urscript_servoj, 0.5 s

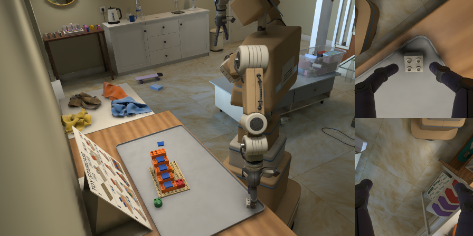R joints 151 21 -117 98 -83 53 67, 348 -213 352, 0 0 -100, 0 100 0, 126, tips 0 -74 146, 0 74 147. L joints 48 137 -142 97 -4 24 -8, -201 606 43, 0 -1 -100, -48 88 -1, 49, tips 0 33 146, 0 -32 146. Torso joints 434. Base. Camera -459 1321 814, 54 -68 -50, -81 -58 -8
servoj([2.6358, 0.3615, -2.0341, 1.7027, -1.4566, 0.9239, 1.1631]) # right
rq_move(0) # right
set_thumb([0.000, -0.074, 0.146]) # right
set_index([0.000, 0.074, 0.147]) # right
servoj([0.8358, 2.3972, -2.4794, 1.6962, -0.0726, 0.4204, -0.1449]) # left
rq_move(157) # left
set_thumb([0.000, 0.033, 0.146]) # left
set_index([0.000, -0.032, 0.146]) # left
set_torso([0.434])
set_base([0.000, 0.000, 0.0000])

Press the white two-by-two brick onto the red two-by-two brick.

servoj([0.8836, 2.3739, -2.5116, 1.6784, -0.0747, 0.3936, -0.1449]) # left
rq_move(156) # left
set_index([0.000, -0.033, 0.146]) # left
set_base([0.000, 0.000, 0.0001])
